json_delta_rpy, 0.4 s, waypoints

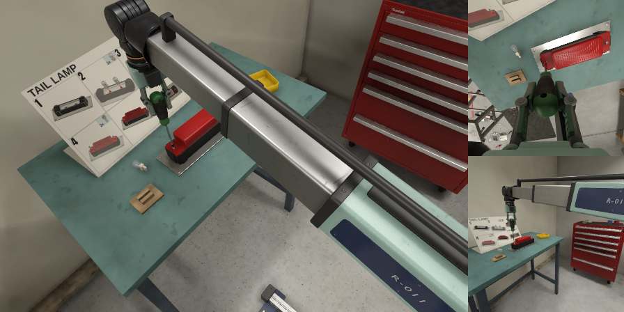R 857 -45 222, 0 0 -100, -27 -96 0, 32. Base. Camera 298 238 733, 46 -43 -78, -74 -67 -7

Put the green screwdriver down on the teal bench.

{"arm": {"position": {"x": -26.0, "y": 43.8, "z": 0.0}, "rotation": {"roll": -1.6, "pitch": -12.6, "yaw": 1.7}, "grip": 0.19}, "base": {"forward": -0.5, "left": 0.0, "turn_left": 0.0}}
